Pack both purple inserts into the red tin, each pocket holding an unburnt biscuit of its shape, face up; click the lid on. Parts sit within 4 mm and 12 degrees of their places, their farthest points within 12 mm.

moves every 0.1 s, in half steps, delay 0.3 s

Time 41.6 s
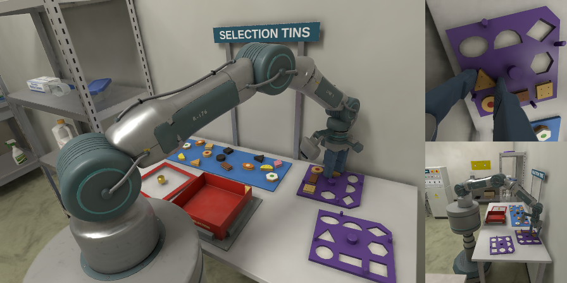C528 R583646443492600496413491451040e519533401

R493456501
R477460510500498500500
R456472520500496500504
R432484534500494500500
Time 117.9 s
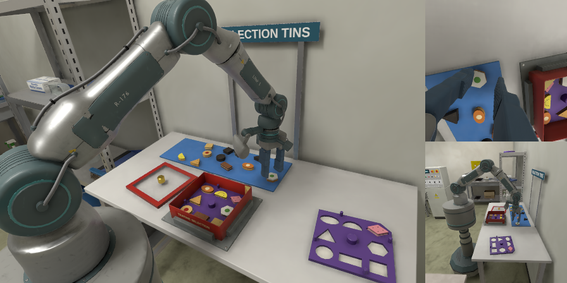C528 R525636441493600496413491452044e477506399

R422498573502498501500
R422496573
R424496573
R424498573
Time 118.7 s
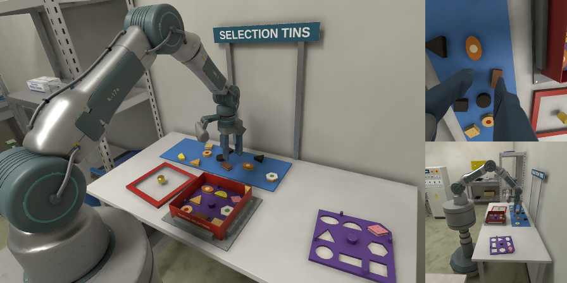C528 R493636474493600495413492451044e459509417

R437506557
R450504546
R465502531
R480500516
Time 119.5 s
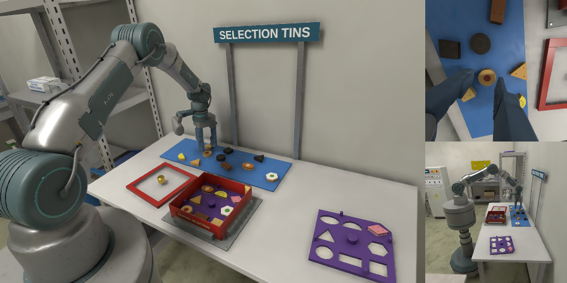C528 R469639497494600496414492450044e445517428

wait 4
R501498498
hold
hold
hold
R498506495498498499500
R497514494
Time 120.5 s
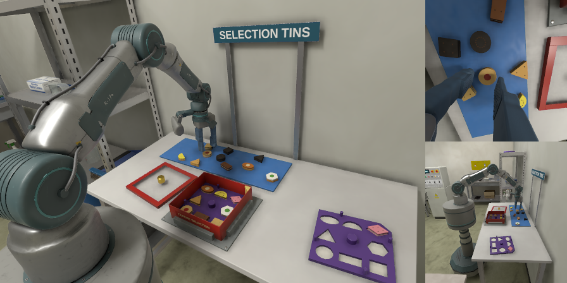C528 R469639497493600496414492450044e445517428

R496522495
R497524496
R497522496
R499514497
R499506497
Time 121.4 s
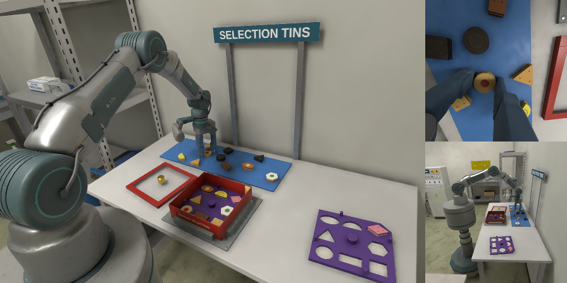C528 R468646496494600495414492449044e445522430

hold
R499498497
R499496497
R499490497
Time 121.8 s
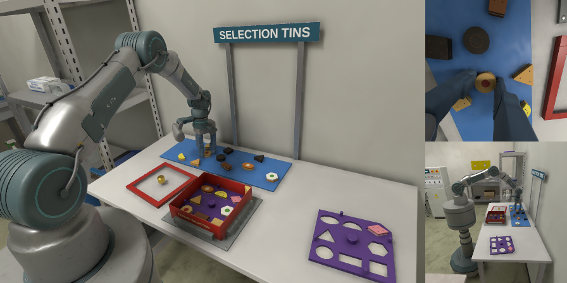C528 R468646496494600495414492449039e445522430

R499478497
R500456496
R506440489
R517436468500504500500
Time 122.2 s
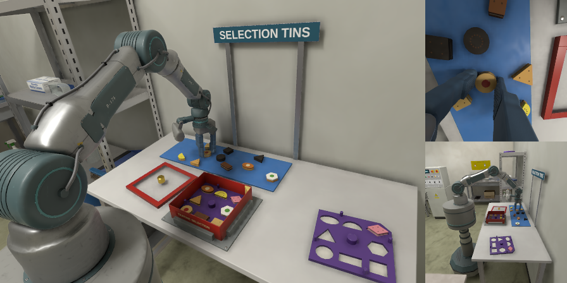C528 R468645496494600495414492449039e445521430

R532440447500510500500
R544454426500514500500
R552472414500514500500
R556486409500514500500
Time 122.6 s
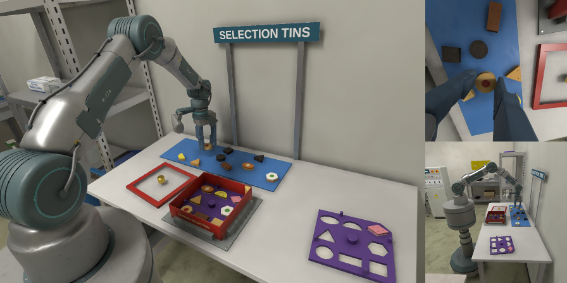C528 R471633492494600496413492451039e445513426

R556494409500516500500
R553498407498516499500
R553498409498514499500
R554496409498514499500
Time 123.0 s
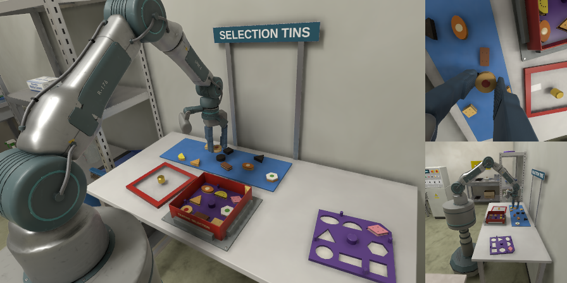C528 R481628476493600497409493459039e451501415

R555496410498516499500
R553498409498516499500
R553498410500516500500
R552498409498514500500
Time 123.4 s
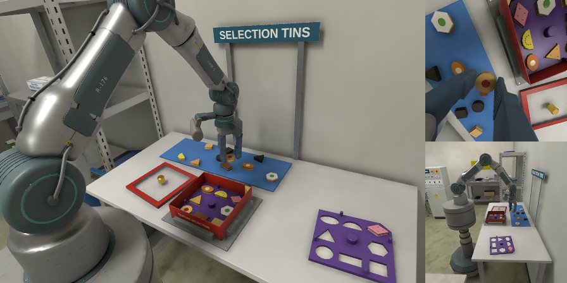C528 R494628454493600498404492472039e458495405

R553500410498514500500
R552504411498516500500
R554508410498516498500
R555510409498514498500
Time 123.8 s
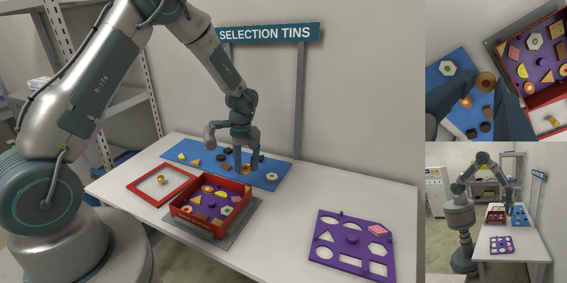C528 R506628435492600499402492483039e466491395

R552510409500514500500
R552510410500516500500
R553508410498516498500
R554508411498514498500
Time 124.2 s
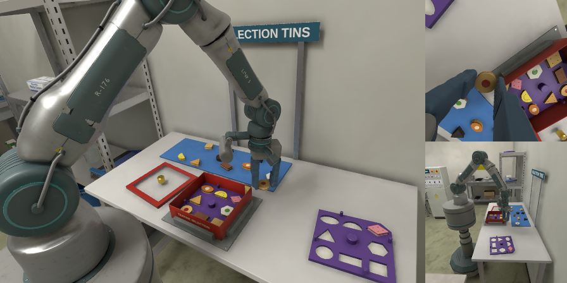C528 R518631415492600499400492494039e474491385

R553510409500514498500
R553510410500516498500
R553510410498516498500
R551510414498514498500
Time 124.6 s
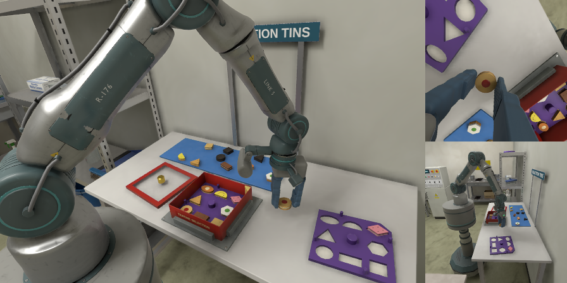C528 R530633396492600500400492506039e482493374

R546510421498514500500
R537510436500510500500
R528510451500508498500
R515508468
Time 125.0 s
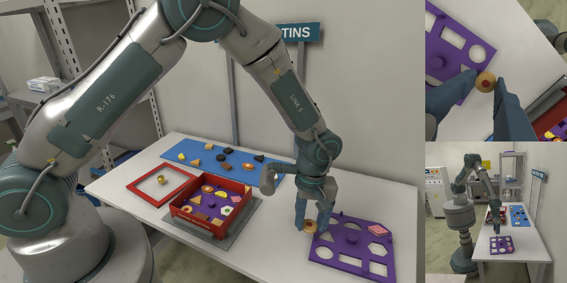C528 R541636377492600501402492517039e489496363

R508506483
R502506493499502498500
R499506496
R498502499
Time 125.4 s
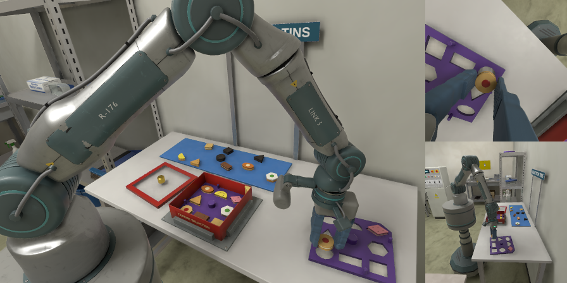C528 R547639368492600502403492522039e493500357

hold
hold
hold
hold
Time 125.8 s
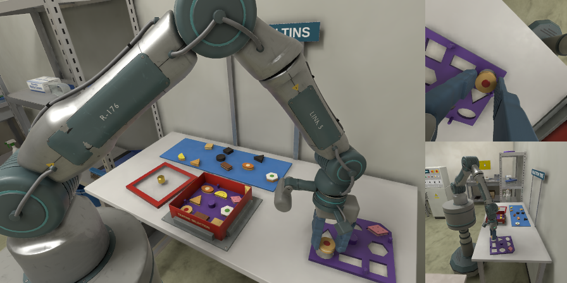C528 R547640367493600502403493523039e494501356

R496498499
hold
R496496501
R498496501
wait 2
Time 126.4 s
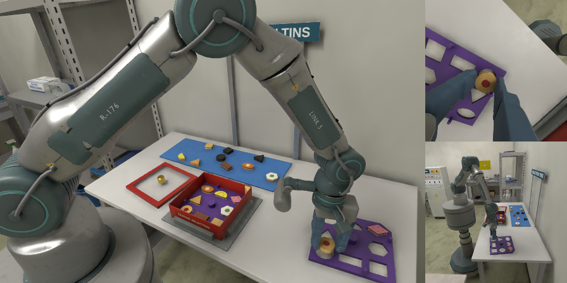C528 R547640367493600502403493523039e494501356

R498502501
R496508501
R494516502
R496518501
R498516501
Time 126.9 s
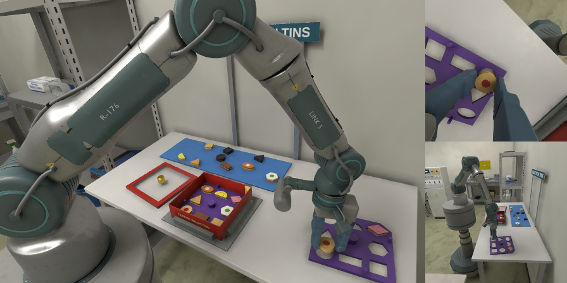C528 R547641367493600502403493523039e494501357

R498512501
R498508499
R498502499
hold
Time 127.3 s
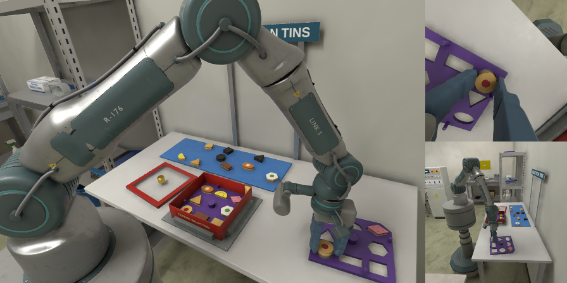C528 R547645368493600501403492523039e496504357

hold
R498498499500500500504
hold
R498492499
R498484499
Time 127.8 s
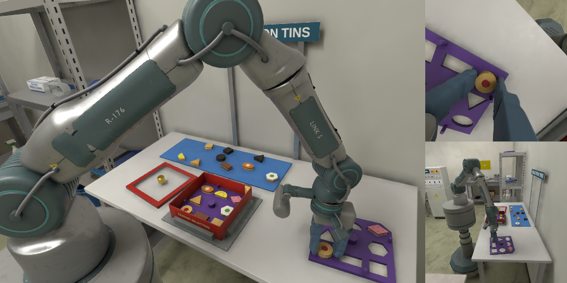C528 R547646368493600502403493523039e496505357

R498468501
R496448501
R490438511
R483438529
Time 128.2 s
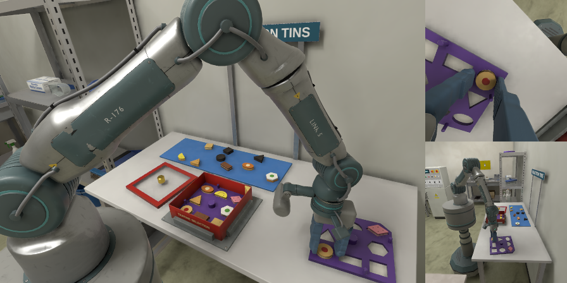C528 R547644368493600501403492523043e496504357

R471452553500500500496
R458468575
R453482587
R450492592501502502500
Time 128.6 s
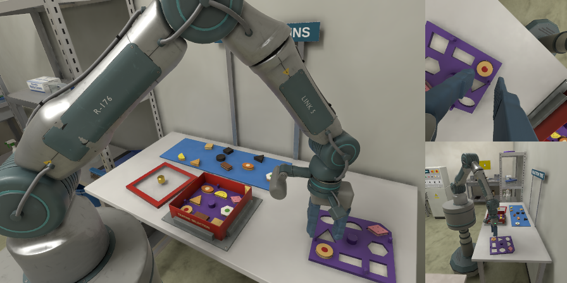C528 R545632372493600502403493523043e490496358

R450496592
R448498591
R449496591
R449496591
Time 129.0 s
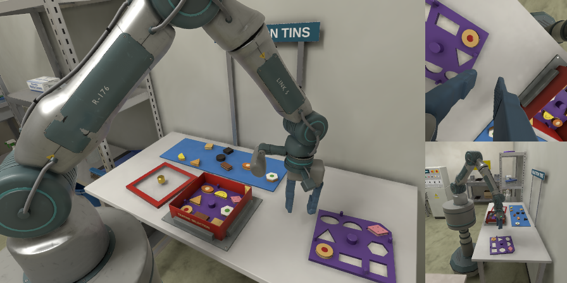C528 R536629389493600501403493523039e484492368

R450498591
R451500593
R451502593
R449504591
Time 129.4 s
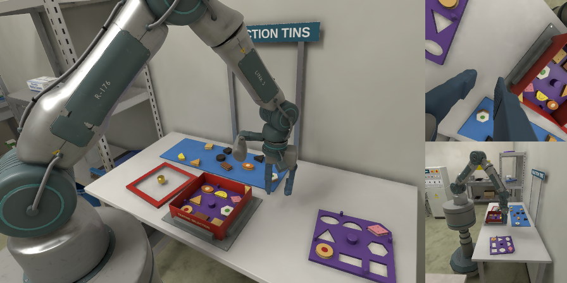C528 R524629411492600501403492524039e478491379

R449506591
R449506591
R449506591502502501500
R451506591
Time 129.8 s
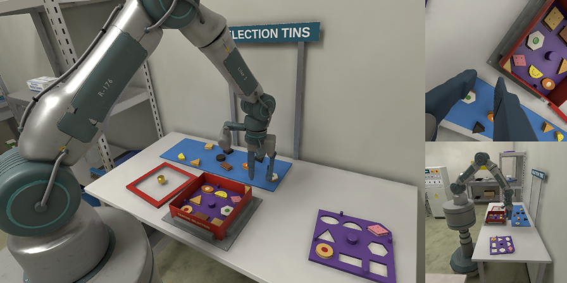C528 R514631432492600501403492524039e472493390

R451506591
R450506592
R450506592
R450506592
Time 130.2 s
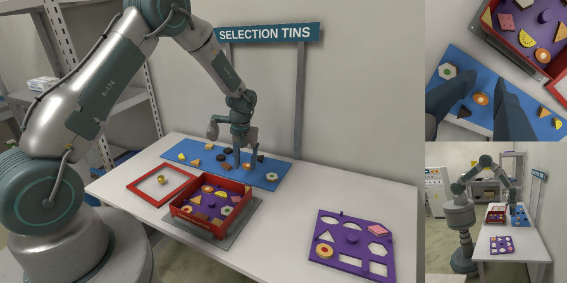C528 R505632449492600501403492525039e466497402

R450506592
R450508592
R450506592
R449506590
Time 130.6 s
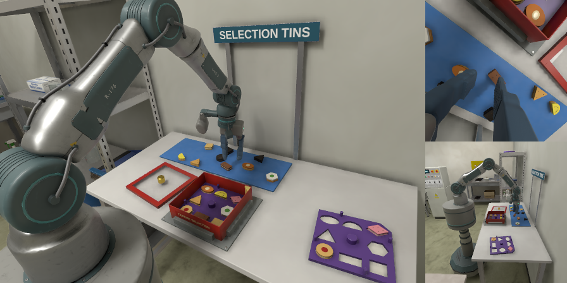C528 R495634470492600502403492525039e460504412

R449506590501502502500
R449506590
R453506587502500499500
R457506580
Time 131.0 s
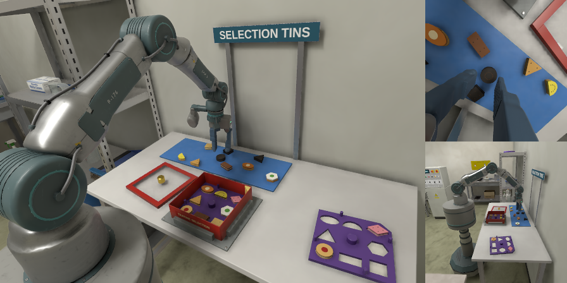C528 R483636492492600501404492525039e454513422

R465506565
R473504548
R481500528
R491498513
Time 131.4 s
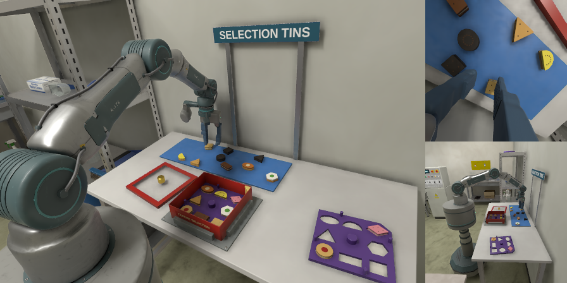C528 R473638511492600501404492525039e448527431

R497498505
hold
hold
hold
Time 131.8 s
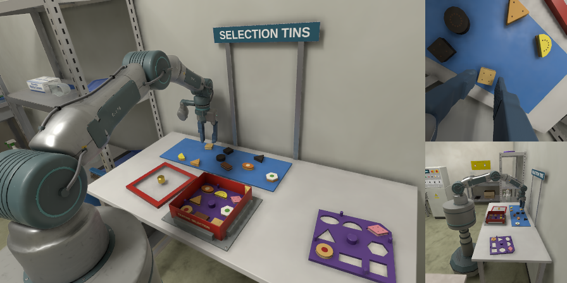C528 R470639517492600502404492525039e445534435

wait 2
R503498495
hold
R501496496
hold
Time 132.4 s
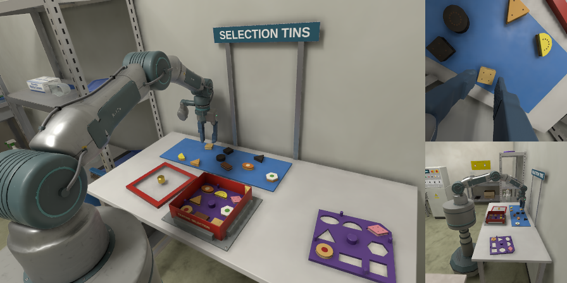C528 R470639517492600502404491525039e445535435

hold
R499506496
R499514496
R499520496500502500500
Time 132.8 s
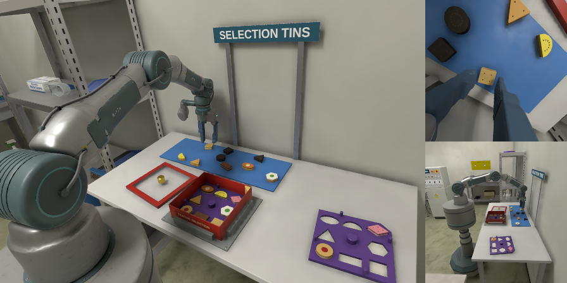C528 R470639517492600502404491525039e445534434

R499522496
R499520496
R499514498
hold
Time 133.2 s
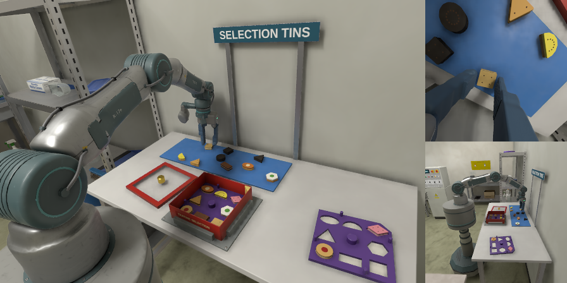C528 R470643517492600502404491526039e445536435

R499500496
R499498496502500499492
hold
hold
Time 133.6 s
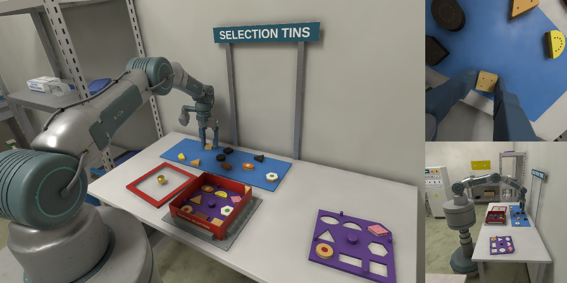C528 R470646517492600502404491526039e446539435

hold
hold
hold
R499488498500500500497
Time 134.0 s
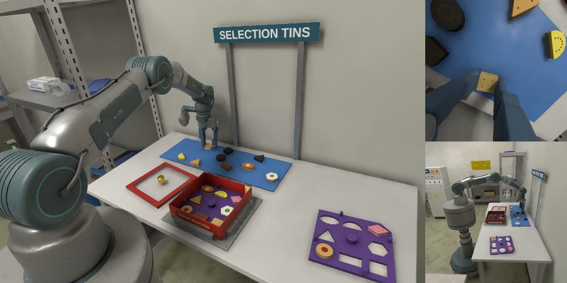C528 R470646517492600503404491526034e446538435

R501478496
R503466491
R511460480
R525466459
R541480435498502501500
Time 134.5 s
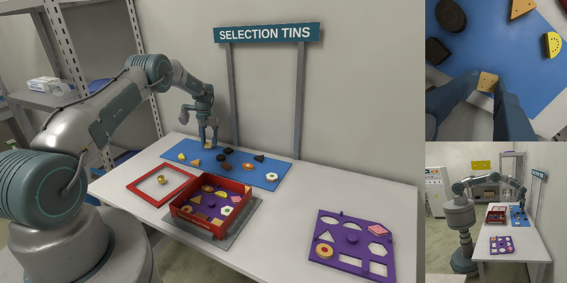C528 R471643516492600502404491526033e446537435

R552490419498504501500
R558496410500504500500
R558496407
R558496407500502500500
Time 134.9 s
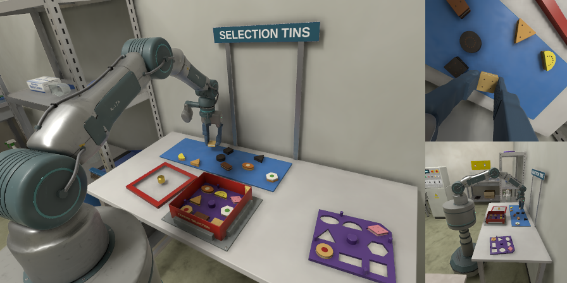C528 R477638506492600502404491527033e448526431

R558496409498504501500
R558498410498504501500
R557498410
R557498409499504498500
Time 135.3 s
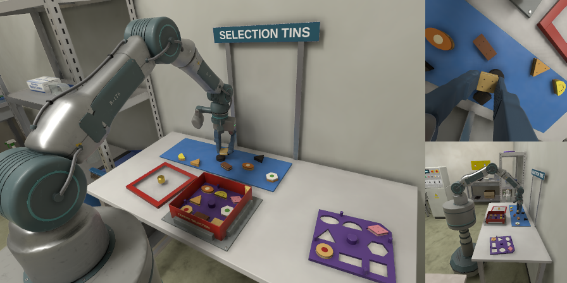C528 R490638486491600503405491529033e456515422

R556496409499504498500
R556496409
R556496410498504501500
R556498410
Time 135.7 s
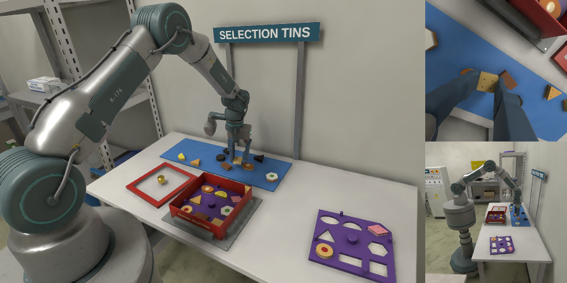C528 R503638467492600503406491532033e464508412

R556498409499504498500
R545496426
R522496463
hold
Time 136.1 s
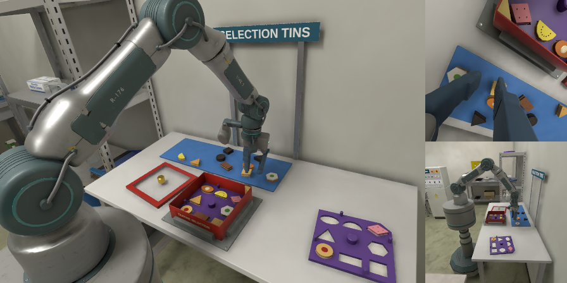C528 R515638448491600503406490534030e472504402

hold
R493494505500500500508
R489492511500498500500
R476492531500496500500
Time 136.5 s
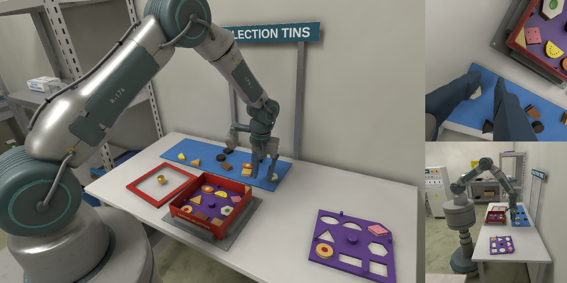C528 R520638441492600503407491535030e476503397

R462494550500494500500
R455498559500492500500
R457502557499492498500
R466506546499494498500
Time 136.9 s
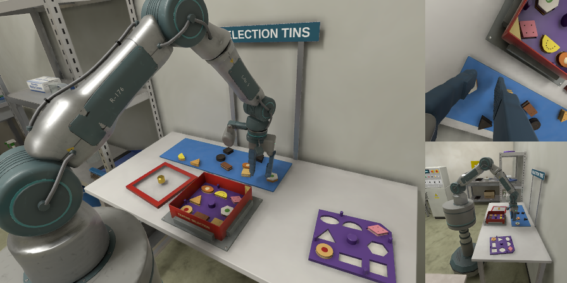C528 R517637445491600503406491533038e475503399

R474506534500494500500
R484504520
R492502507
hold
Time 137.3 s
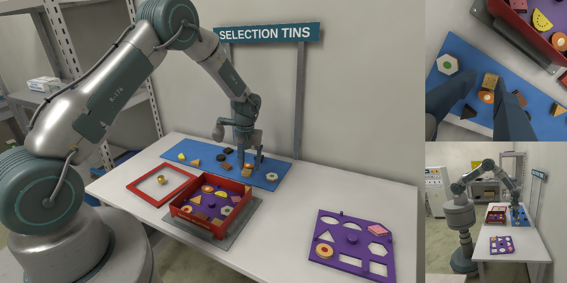C528 R509638457492600502404492528038e469505406

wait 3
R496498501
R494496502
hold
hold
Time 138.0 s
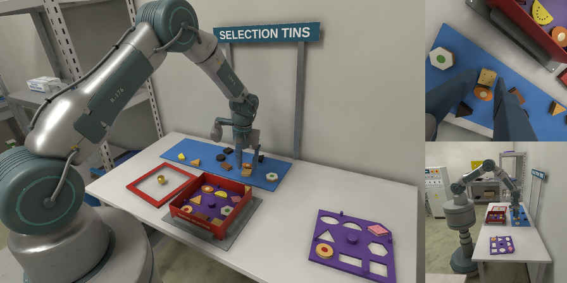C528 R507639459492600502404491527038e469506408

R497498499
hold
R497502499502502499500
R499510498502504499500
R499518498500506500500
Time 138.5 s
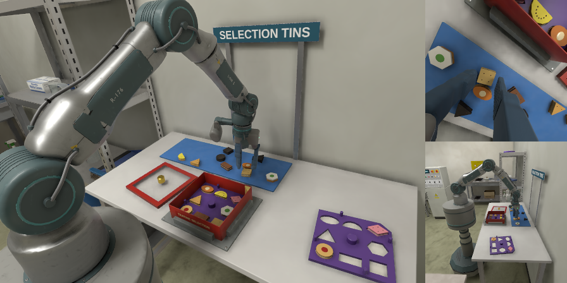C528 R507639459492600502404491527038e468506408

R500522500
R498522501500502500500
R497518499502502499500
R499508498
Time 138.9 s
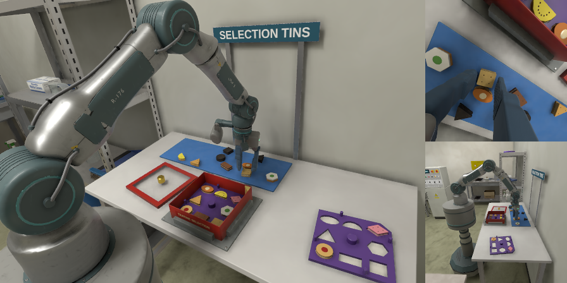C528 R507642459492600503405491529038e469508408

R499502498
hold
hold
R497496499500500500492
